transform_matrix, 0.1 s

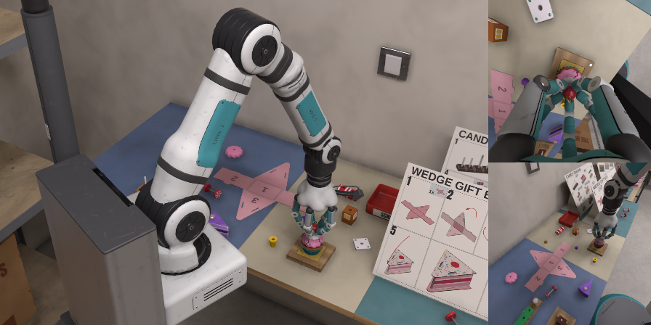R 475 8 103, 0 0 -100, -98 19 0, 23, tips 0 -20 147, 18 -5 146, 12 15 147, -12 16 147, -19 -6 147. Base. Camera -401 -798 1190, 50 62 -60, 78 -62 1
matrix: -0.193 -0.981 -0.002 0.475 -0.981 0.193 -0.001 0.008 0.001 0.001 -1.000 0.103; gripper: 0.023; thumb: 0.000 -0.020 0.147; index: 0.018 -0.005 0.146; middle: 0.012 0.015 0.147; ring: -0.012 0.016 0.147; little: -0.019 -0.006 0.147
base: 0.000 0.000 0.000

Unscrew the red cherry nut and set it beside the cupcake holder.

matrix: -0.211 -0.978 -0.002 0.475 -0.978 0.211 -0.001 0.009 0.002 0.002 -1.000 0.102; gripper: 0.025; thumb: 0.000 -0.022 0.147; index: 0.020 -0.006 0.146; middle: 0.012 0.017 0.147; ring: -0.012 0.017 0.147; little: -0.020 -0.006 0.147
